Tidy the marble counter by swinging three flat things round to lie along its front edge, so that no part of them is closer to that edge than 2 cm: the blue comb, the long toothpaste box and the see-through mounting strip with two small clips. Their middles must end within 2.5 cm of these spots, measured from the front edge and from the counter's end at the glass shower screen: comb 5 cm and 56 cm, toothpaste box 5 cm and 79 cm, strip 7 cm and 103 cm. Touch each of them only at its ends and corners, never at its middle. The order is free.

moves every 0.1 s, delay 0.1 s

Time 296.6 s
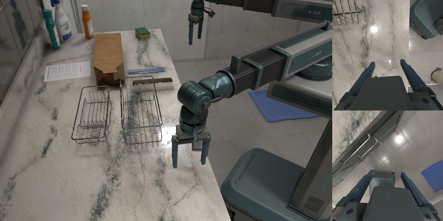C539 R540661602501600500559500581080e562599591 L519661386500600500599500516075e539599402

R501521501e500522500 L501520501e500522500
R501515500e500516500 L501515500e500516500
R501506500
hold
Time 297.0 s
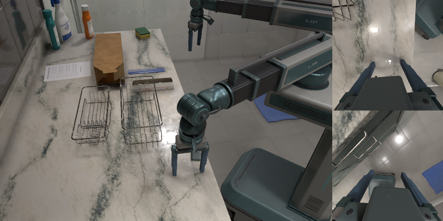C539 R540671602501600500559500581080e562608591 L519671387500600500599500516075e539608402

hold
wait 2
L501499501500500500510
hold
hold
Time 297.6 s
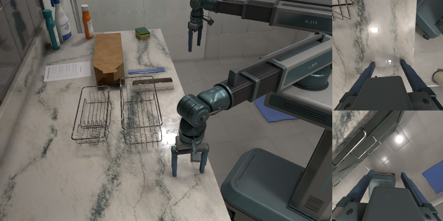C539 R540671602501600500559500581080e562608591 L519671387500600500599500516075e539608402

hold
hold
hold
hold
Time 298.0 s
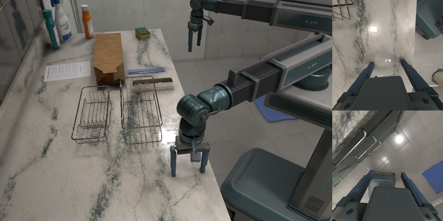C539 R540671602501600500559500581080e562608591 L519671387500600500599500516080e539608402

hold
hold
hold
L502498500
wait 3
R501497500 L501496500
R501491500e500492500 L501491500e500492500
R501486500e500487500 L502485500e500487500
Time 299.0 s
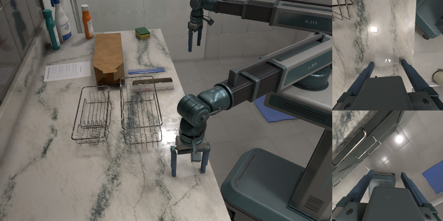C539 R540670602501600500559500581080e562608591 L519670387500600500599500516080e539608402

R502485500e500486500 L502485501e500486500
R502491500e500492500 L501490501e500492500
R501497501
hold
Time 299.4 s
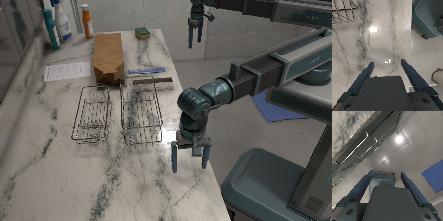C539 R540665602501600500559500581080e562603591 L519666387500600500599500516080e539603402

L501499500
hold
L501498501500500500476
L502498507500498500500
L502498516500494500500
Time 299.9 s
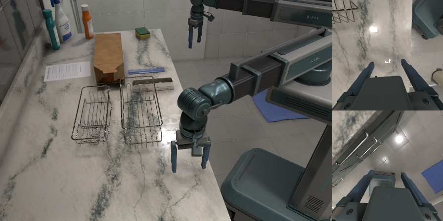C539 R540666602501600500559500581080e562603591 L519666387500600500599500516080e539603402

L502498530500489500500
L503498542500485500500
L503498548500483500500
L502498549500482501500
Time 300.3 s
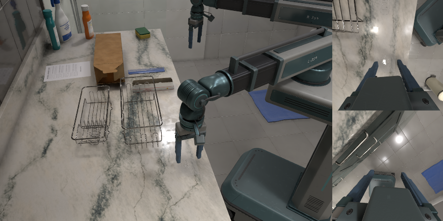C539 R540666602501600500559500581080e562603591 L519666399500600500595500532056e540603413

L502498549500482501500
L503498549501482500500
L503498549501482500500
L503499549500482500500
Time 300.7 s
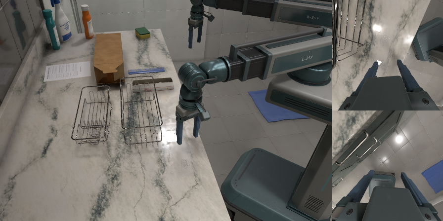C539 R540666602501600500559500581080e562603591 L519666421500600500583500556056e543603432

L503498549500482500500
L503498549501482500500
L503499549501482500500
L504499549501482501500
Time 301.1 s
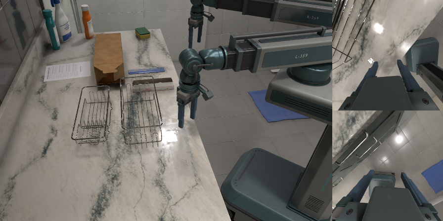C539 R540666602501600500559500581080e562603591 L520666443500600500564500577056e545603449

L504499549501482501500
L503498549501482500500
L502499549500482500500
L502499548500482500500
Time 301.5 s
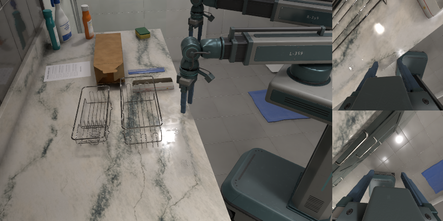C539 R540666602501600500559500581080e562603591 L521666465500600500541500591056e546603466

L502499548501482500500
L500499548501482500500
L498499548501482500500
L496499546501482500500
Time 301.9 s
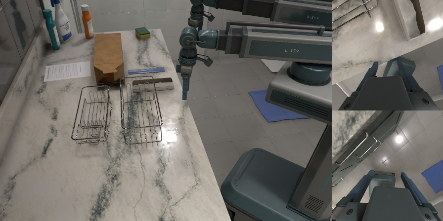C539 R540666602501600500559500581080e562603591 L520666487500600499515501599056e546603483

L495499541501484500500
L494499534501487500500
L496499522500491500500
L498498511500495501500
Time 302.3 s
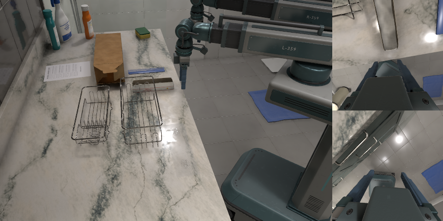C539 R540666602501600500559500581080e562603591 L517666505500600500491500600056e542603498

L500498504501498501500
hold
hold
L491499499500497500494
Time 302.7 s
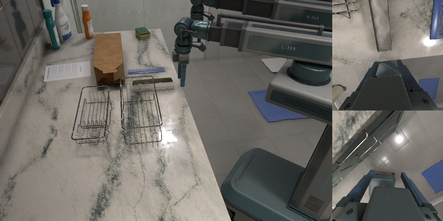C539 R540666602501600500559500581080e562603591 L517666508499600500486500599056e541603500

L481498498500495500500
L476499496
L477499496500499500500
L484498497
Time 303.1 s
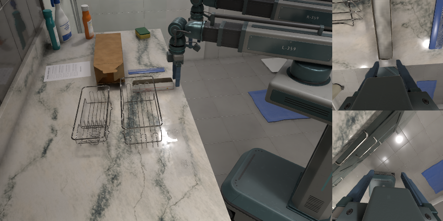C539 R540666602501600500559500581080e562603591 L510666507500600500482500598050e534603500

L492498498
hold
hold
hold
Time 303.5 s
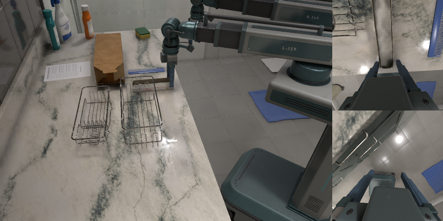C539 R540666602501600500559500581080e562603591 L505666506500600500481500598050e530603499

L501498500500500500497
L501498500500500500497
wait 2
L501498500500500500497
L501498500500500500497
hold
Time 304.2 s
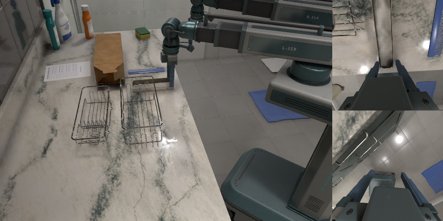C539 R540666602501600500559500581080e562603591 L505666506500600500481500598047e530603500

L501498499500500500497
hold
L500498500500500500497
hold
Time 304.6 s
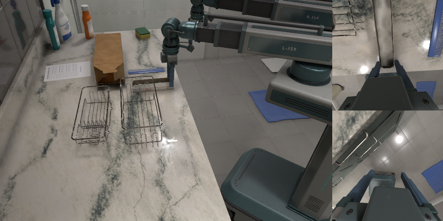C539 R540666602501600500559500581080e562603591 L505666506500600500481500598041e530603499

L501498500500500500497
hold
L501498500500500501497
hold
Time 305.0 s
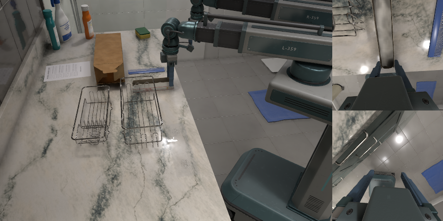C539 R540666602501600500559500581080e562603591 L505666506500600500481500598037e529603500

L501498500500500500497
L501498500500500500497
L501498499500500500497
L501498499500500500497
L501498500500500500497
L501498500500500500497
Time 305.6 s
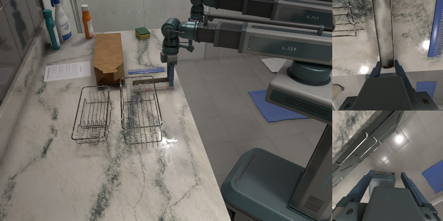C539 R540666602501600500559500581080e562603591 L505666506500600500481500598037e530603500

L502498498500502500497
L503498496500505500497
L505498492500509500500
L506498489500514500500
L507498487500517500500
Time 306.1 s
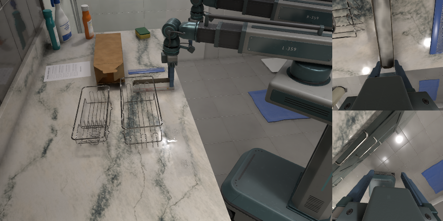C539 R540666602501600500559500581080e562603591 L505666505500600500489500599037e531603498

L507498486500518500500
L507498486500518500500
L507498486500518500500
L506498485500518500500
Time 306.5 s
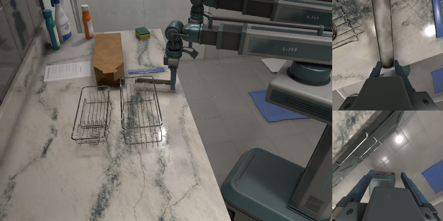C539 R540666602501600500559500581080e562603591 L508666499500600500516500599037e533603493

L506498484500517500500
L506498484500517501500
L505498482500518501500
L504498481500518500500
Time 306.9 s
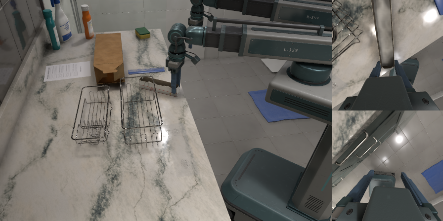C539 R540666602501600500559500581080e562603591 L511666492500600501541500591037e536603487

L504498481500517500500
L504498480500517500500
L503498478499518500500
L502498477499518501500
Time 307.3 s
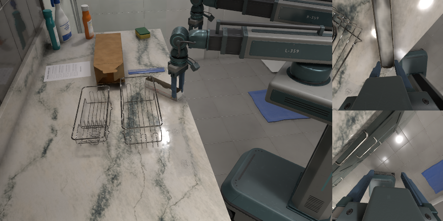C539 R540666602501600500559500581080e562603591 L512666483500600501564499577037e538603480

L502498477500517501500
L502498476500517500500
L501498475500517500500
L500498475500518500500
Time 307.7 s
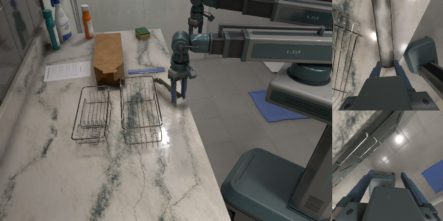C539 R540666602501600500559500581080e562603591 L513666473500600500583500556037e539603472

L500498474500518500500
L500498474500517500500
L500498474500517501500
L501498479500515501500
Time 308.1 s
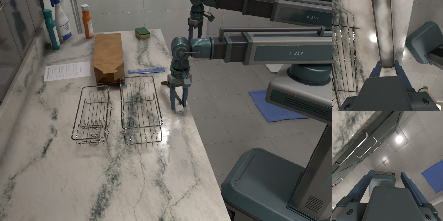C539 R540666602501600500559500581080e562603591 L513666461500600501595499532037e538603463

L501498487500509500500
L501498494500504500525
hold
hold
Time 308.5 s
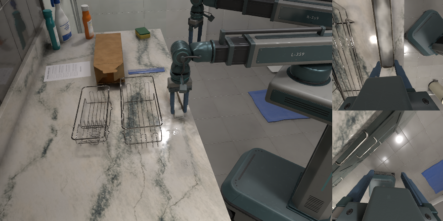C539 R540666602501600500559500581080e562603591 L513666455500600501599500517037e538603458

hold
hold
hold
hold
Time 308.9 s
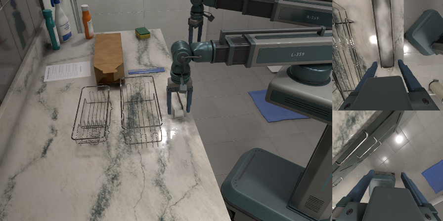C539 R540666602501600500559500581080e562603591 L513666455500600501599500517062e538603458

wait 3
R501496500 L501496500
R501490500e500492500 L501490500e500492501
R501484500e500486500 L501484500e500486501
R501483499e500484500 L501483500e500484500
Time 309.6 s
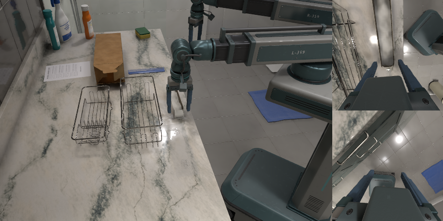C539 R540663602501600500559500581080e562601591 L513663455500600501599500517062e538601458

R501488499e500489500 L501488500e500489500
R501495500
hold
hold
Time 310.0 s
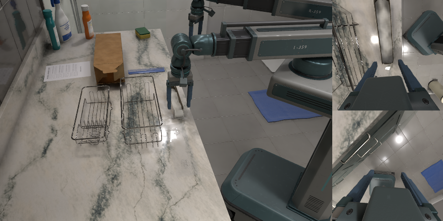C539 R540659602501600500559500581080e562597591 L513660455500600501599500517062e538597458

hold
L500499506500497500500
L499499514500493500500
L497499523500488500500
L495498531500484500500
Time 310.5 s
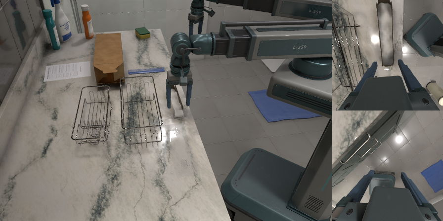C539 R540660602501600500559500581080e562597591 L512660458500600501598500522062e537597460

L494499535500482500500
L494499535500482500500
L494499535500482500500
L494499535500482501500
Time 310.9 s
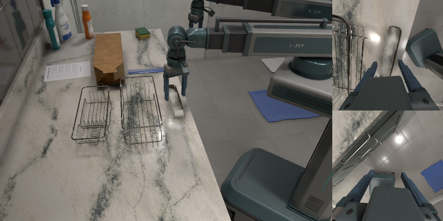C539 R540660602501600500559500581080e562597591 L509660473500600500589500546062e534597472

L495499535500482501500
L495498535501482500500
L494498535501482500500
L494499535500482500500
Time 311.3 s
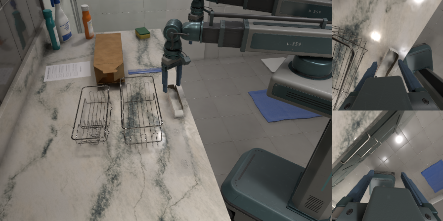C539 R540660602501600500559500581080e562597591 L506660488500600500572500569062e531597485

L494498535500482500500
L494498535501482500500
L495498535501482500500
L495498535500482500500
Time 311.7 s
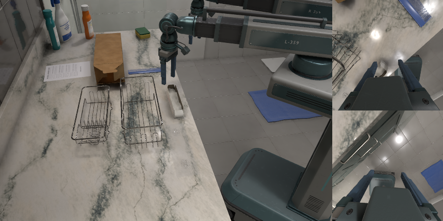C539 R540660602501600500559500581080e562597591 L502660504500600500551500586062e527597498

L494498535500482500500
L494498535501482501500
L494498534501482501500
L494498534500482500500
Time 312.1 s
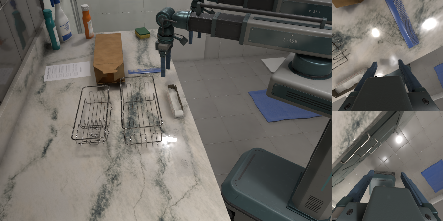C539 R540660602501600500559500581080e562597591 L499660520500600500525500597062e523597511

L494498535500482500500
L495498534500482500500
L495498530501484500500
L496498524501488500500
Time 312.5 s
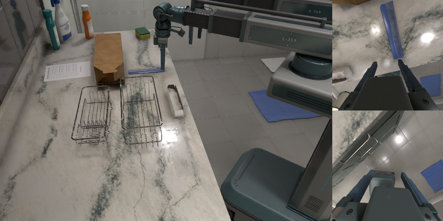C539 R540660602501600500559500581080e562597591 L496660537500600499495501600062e518597527

L498498515500492500500
L500498507500496500500
L501498502
hold
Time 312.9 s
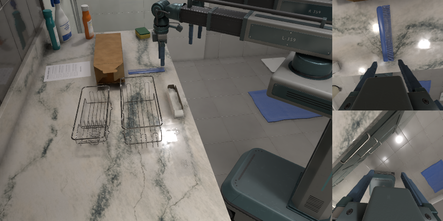C539 R540660602501600500559500581080e562597591 L494660543500600499484501599062e517597531

L500498500
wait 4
L501498499
hold
hold
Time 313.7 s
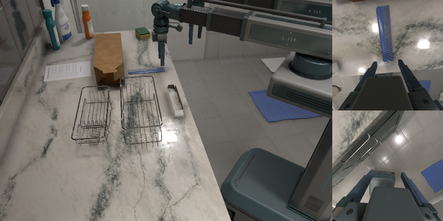C539 R540660602501600500559500581080e562597591 L494660543500600500484500599062e517597531

hold
R501501500 L501501500
R501507500e500509500 L501507500e500509500
R501515500e500516500 L501515500e500516500
R501519499e500521500 L501519499e500521500
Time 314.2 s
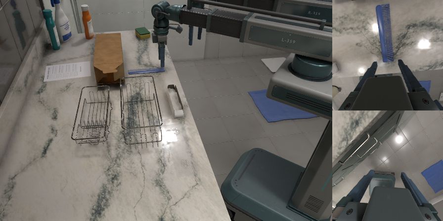C539 R540662602501600500559500581080e562598591 L494662543500600500484500599062e517598531

R501517499e500519500 L501517499e500519500
R501510499e500512500 L501510500e500512500
hold
hold
